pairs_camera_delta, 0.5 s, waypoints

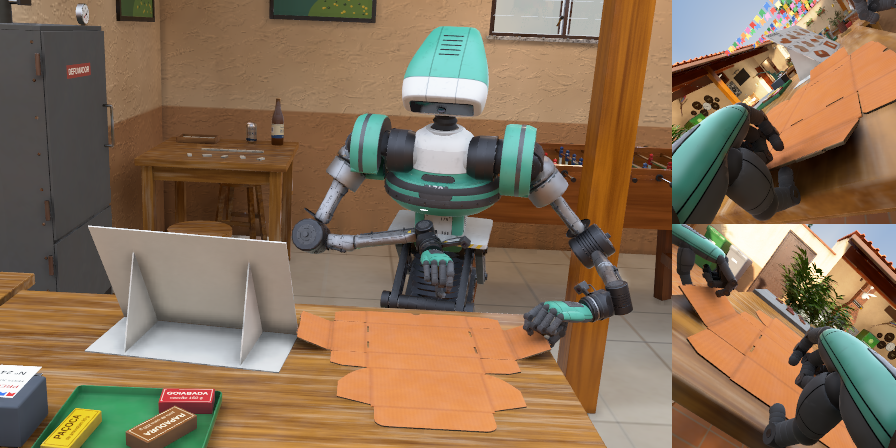R 272 181 1816, 1 95 -32, 10 -32 -94, 31, tips 16 16 107, 16 79 107, 7 44 74, -10 40 66, -21 39 60. L 446 264 1648, -60 80 6, 76 54 36, 10, tips 16 -29 106, 18 -65 107, 6 -43 74, -10 -40 66, -21 -39 59. Base. Camera 1461, 4 -96 -26

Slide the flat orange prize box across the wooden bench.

R: position x=+0 y=+0 z=+0 grip=-1 thumb thumb_x=+1 thumb_y=+0 thumb_z=+0 index index_x=+0 index_y=+0 index_z=+0 middle middle_x=+0 middle_y=+0 middle_z=+0 ring ring_x=-1 ring_y=+0 ring_z=+0 little little_x=-1 little_y=+0 little_z=+0 | L: position x=-1 y=+1 z=+0 rotation rx=+0.0 ry=-0.1 rz=+0.2 grip=-10 thumb thumb_x=+1 thumb_y=-10 thumb_z=-2 index index_x=+2 index_y=+9 index_z=-2 middle middle_x=+0 middle_y=+0 middle_z=-6 ring ring_x=+0 ring_y=+0 ring_z=-5 little little_x=+0 little_y=+0 little_z=-5 | base forward=+0 left=+0 turn_left=+0.0
